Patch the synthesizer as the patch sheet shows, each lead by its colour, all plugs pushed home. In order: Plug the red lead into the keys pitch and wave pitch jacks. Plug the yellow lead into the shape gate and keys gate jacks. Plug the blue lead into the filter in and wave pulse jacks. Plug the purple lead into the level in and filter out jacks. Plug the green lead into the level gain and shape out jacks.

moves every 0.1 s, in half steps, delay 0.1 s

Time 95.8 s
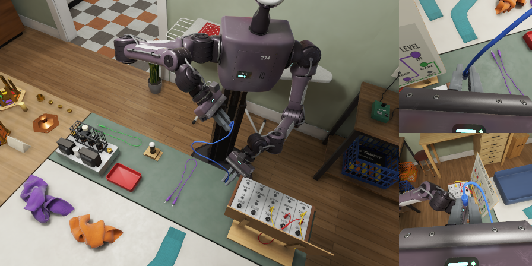C554 R540692391568558455443503418010e438673464 L547761377449571451431500572010e629750463

R566596475505518506500 L612500492502484500500e539508544
R565598485505518506500 L614504491502484500500e541504544
R564600493504518504500 L614504491500484500500e543502544
R559604502504518504500e546514426 L614504493500484500500e545500543
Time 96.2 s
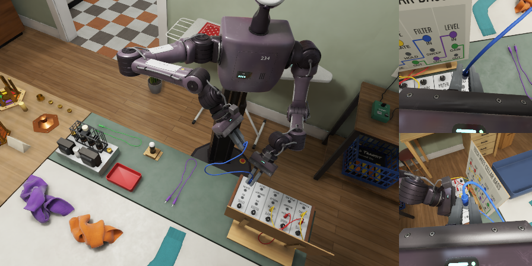C554 R556713388559562449432503426010e446676446 L573760376456571446423500563010e638751471

R551606506504520504500 L612504492500484500500e545498541
R543610507505522506500 L612504492500482500500e545494541
R537614506505522506500 L610508492500484500500e543494546
R536612494502520504500 L604522493498486500500e538494554
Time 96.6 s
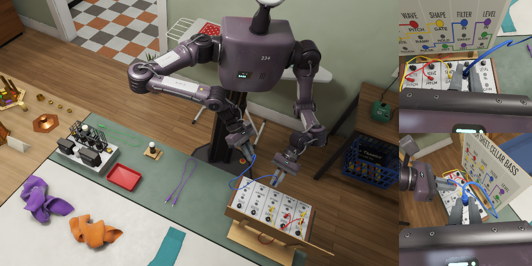C554 R567737390548566443422503438010e459683431 L599760376463571440415500553010e647749478

R536610480502520504500 L596538491498486500500e531494561
R536608466504520504500 L582552493500486500500e521494562
R537608454502520504500 L566558493500490500500e512494557
R534608448502520504500 L546548495498492500500e507498546
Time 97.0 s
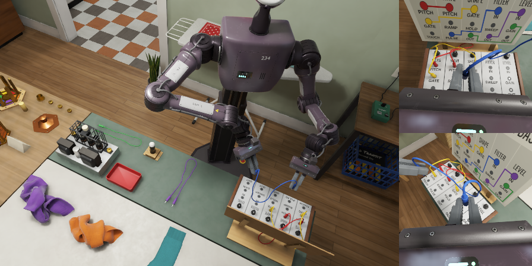C554 R576760385537569437413502451010e476695422 L619769375468570436410500544010e651748488

R533604448502518502500 L528532495e504498534
R525598455500516502500 L510516497
R518590464500512502500 L500506498
R510578477
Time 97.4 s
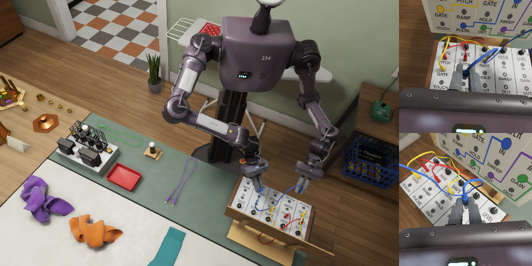C554 R583782375526570434407500463010e491705419 L625774375470570435409500542010e651748491

R503564488500502500500
R499546494
R498528496
R498514496
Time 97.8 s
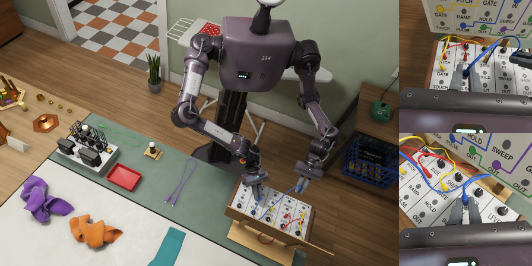C554 R585794373525570433406500465010e496708419 L625775375470570435409500542010e651748491

hold
R500504498
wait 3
R500502498
R500502500
